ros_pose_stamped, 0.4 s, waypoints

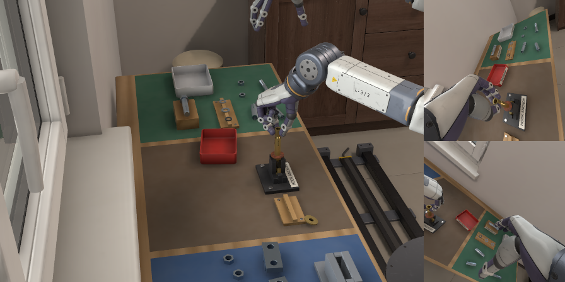R 559 -131 292, 0 0 -100, 100 0 0, 96, tips 15 -12 123, 21 106 124, 4 106 125, -13 107 122, -28 104 102. L 614 104 139, 0 1 -100, -63 77 1, 7, tips 15 -36 124, 24 -59 125, 6 -57 125, -10 -41 63, -21 -39 56. Camera 910 1275 867, -10 -84 -53, -99 14 -3
right_pose: {position: {x: 0.5590, y: -0.1314, z: 0.2919}, orientation: {x: -0.707, y: -0.707, z: 0.000, w: 0.000}}
right_gripper: {position: 0.0960}
right_thumb: {thumb_x: 0.0149, thumb_y: -0.0120, thumb_z: 0.1231}
right_index: {index_x: 0.0211, index_y: 0.1056, index_z: 0.1242}
right_middle: {middle_x: 0.0039, middle_y: 0.1063, middle_z: 0.1253}
right_ring: {ring_x: -0.0126, ring_y: 0.1067, ring_z: 0.1216}
right_little: {little_x: -0.0281, little_y: 0.1043, little_z: 0.1022}
left_pose: {position: {x: 0.6144, y: 0.1039, z: 0.1385}, orientation: {x: -0.337, y: 0.941, z: 0.005, w: 0.000}}
left_gripper: {position: 0.0065}
left_thumb: {thumb_x: 0.0147, thumb_y: -0.0365, thumb_z: 0.1237}
left_index: {index_x: 0.0241, index_y: -0.0586, index_z: 0.1253}
left_middle: {middle_x: 0.0057, middle_y: -0.0574, middle_z: 0.1251}
left_ring: {ring_x: -0.0098, ring_y: -0.0405, ring_z: 0.0626}
left_little: {little_x: -0.0211, little_y: -0.0393, little_z: 0.0564}

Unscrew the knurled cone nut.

right_pose: {position: {x: 0.5594, y: -0.1318, z: 0.2926}, orientation: {x: -0.707, y: -0.707, z: 0.000, w: 0.000}}
left_pose: {position: {x: 0.6139, y: 0.1024, z: 0.1390}, orientation: {x: -0.669, y: 0.743, z: 0.002, w: 0.000}}
left_gripper: {position: 0.0000}
left_thumb: {thumb_x: 0.0166, thumb_y: -0.0491, thumb_z: 0.1193}
left_index: {index_x: 0.0228, index_y: -0.0523, index_z: 0.1234}
left_middle: {middle_x: 0.0054, middle_y: -0.0511, middle_z: 0.1223}
left_ring: {ring_x: -0.0097, ring_y: -0.0405, ring_z: 0.0587}
left_little: {little_x: -0.0208, little_y: -0.0396, little_z: 0.0536}
